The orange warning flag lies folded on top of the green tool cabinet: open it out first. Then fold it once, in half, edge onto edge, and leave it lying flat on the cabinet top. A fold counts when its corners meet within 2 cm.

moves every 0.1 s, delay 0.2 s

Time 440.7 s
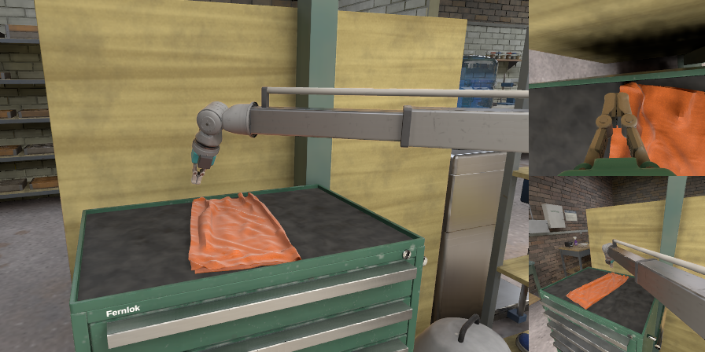C515 R455568508469588535593521530000e494525483

R517505504494501495508
R526507507490503492500
R533509509487503490510
R540509512486503489500
R543507511485503488507
R539505510487503488500
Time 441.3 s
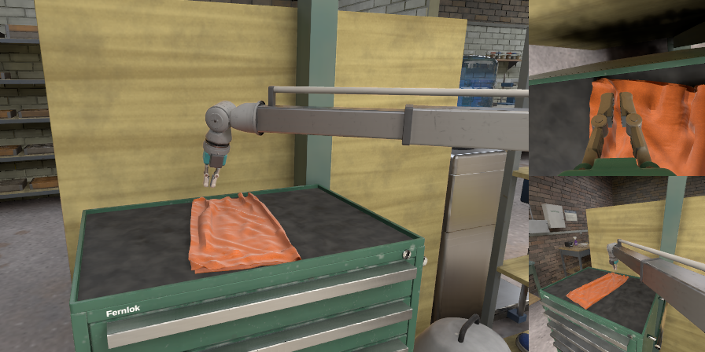C515 R468571511482596520596513524009e502524494

R531502508490502490500
R522501506493501493500
R514500503495501496500
R506500501
hold
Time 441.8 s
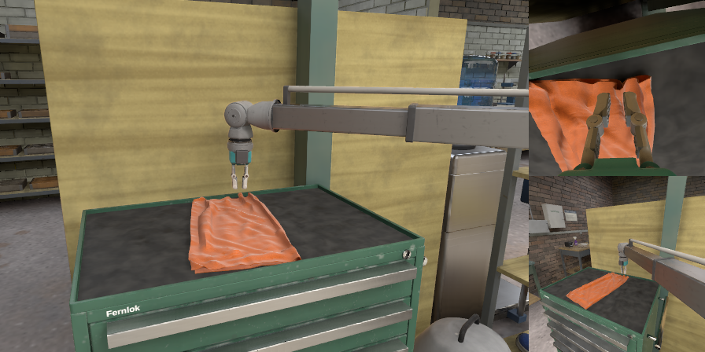C515 R485573516499600501598501519014e509524505

R500500500
hold
hold
R501500500
R503500500
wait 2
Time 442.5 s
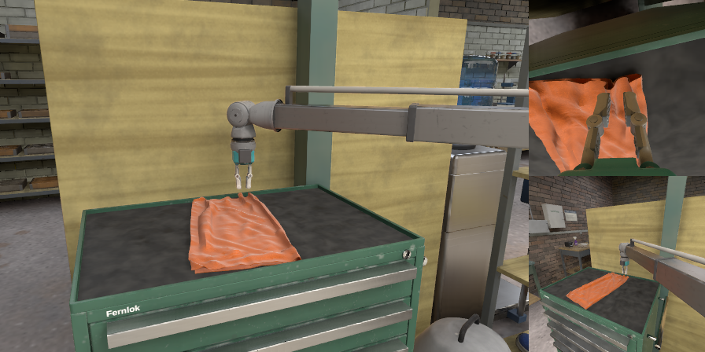C515 R487573516500600500598500518014e510524505

hold
R500502500
R500508500e499509500
R500515500e499515500
R500518500e499518500
R500513500e499513500
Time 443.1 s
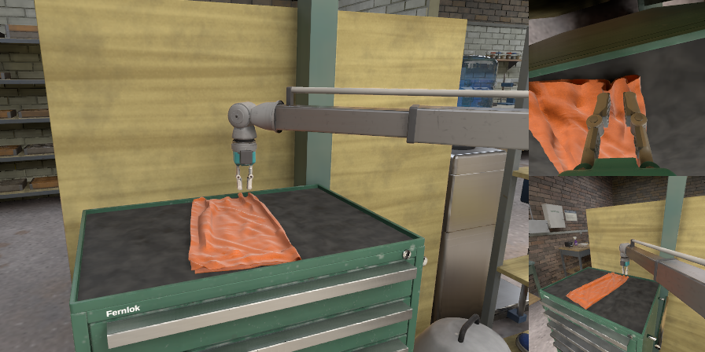C515 R487576516500600500598500518014e510528505

R500505500
hold
hold
hold
hold
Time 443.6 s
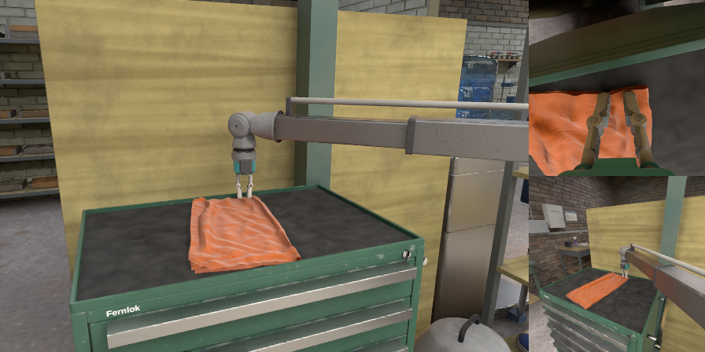C515 R487580516500600500598500518014e510531505

hold
R500501500
hold
R500501500
hold
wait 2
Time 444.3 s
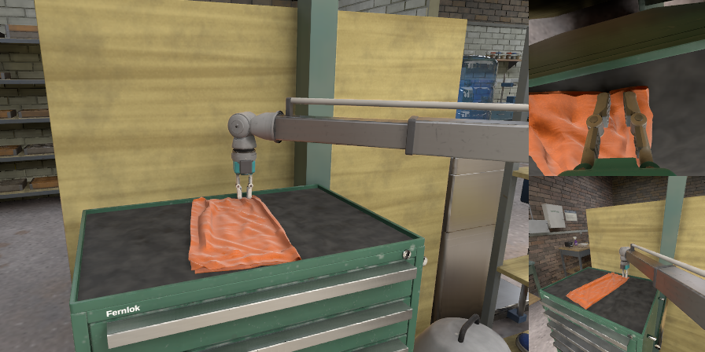C515 R487581516500600500598500518014e510532505

hold
R500501500
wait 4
R500501500
hold
hold
R500501500
